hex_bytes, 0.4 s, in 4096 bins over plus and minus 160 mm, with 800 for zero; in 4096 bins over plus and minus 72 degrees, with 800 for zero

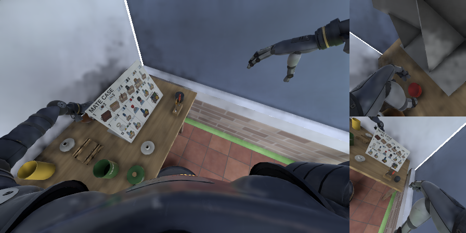R 354 303 369, 0 100 0, -82 0 58, 96, tips 15 -20 119, 22 113 120, 4 114 121, -12 115 117, -28 109 99. L -474 646 384, 0 100 0, -56 0 -83, 56, tips 15 -11 125, 24 -82 126, 7 -82 126, -10 -40 66, -22 -39 59. Base. Head -5 60. Camera 705, 0 87 50, 100 0 0

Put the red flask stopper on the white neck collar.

8008008008008008000008008008008008008008008008008008008008008008008047FD9638008008006A8800800800800800800800800800800800800800800800800800800800800
